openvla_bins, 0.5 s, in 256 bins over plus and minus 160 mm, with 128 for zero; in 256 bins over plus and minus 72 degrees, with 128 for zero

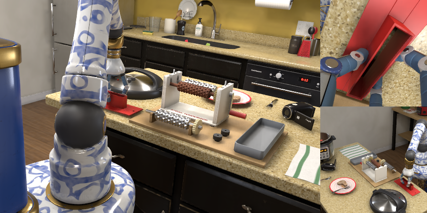R -180 -37 1213, -7 93 35, 53 -26 81, 34, tips 0 -16 149, 23 18 147, -23 19 147. Base. Camera 438, 8 -94 -34

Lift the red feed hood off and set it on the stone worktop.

127 134 130 128 128 128 35 128 128 128 128 128 128 128 128 128 128 128 128
